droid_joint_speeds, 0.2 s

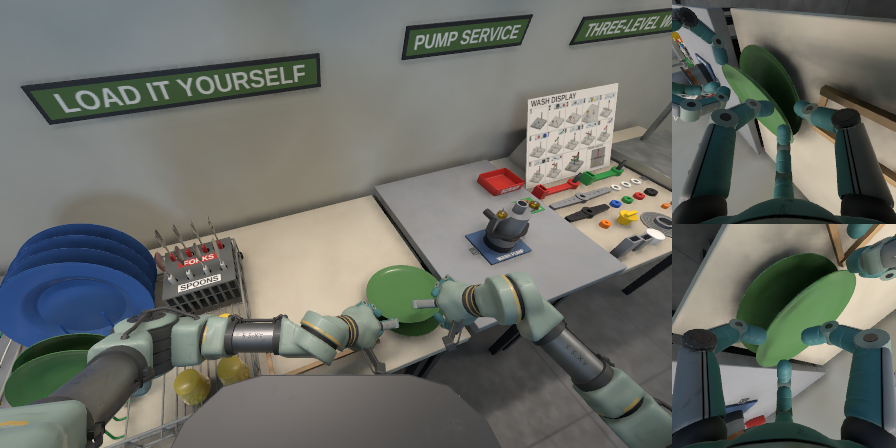R joints 11 43 -26 120 -164 89 159, 444 -227 841, 41 29 -87, 71 50 50, 43, tips 0 -29 133, 25 15 132, -25 15 133. L joints 43 19 -89 111 29 -65 83, 406 -110 828, 43 -59 -68, -65 33 -69, 28, tips 0 22 147, 19 -11 146, -19 -11 147. Torso joints 437. Base. Head 0 46. Camera 106 -2 1473, 70 0 -72, 0 -100 0

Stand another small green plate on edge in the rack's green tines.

[0.00, 0.00, 0.00, 0.00, -0.01, 0.01, 0.00, 0.71, 0.000, 0.005, -0.006, 0.000, 0.000, 0.000, 0.000, 0.000, 0.000, -0.01, 0.00, 0.02, -0.01, 0.00, 0.01, -0.02, 0.81, 0.000, 0.000, 0.000, 0.000, 0.000, 0.000, 0.000, 0.000, 0.000, 0.000, 0.000, 0.000, 0.00, 0.00, 0.00]
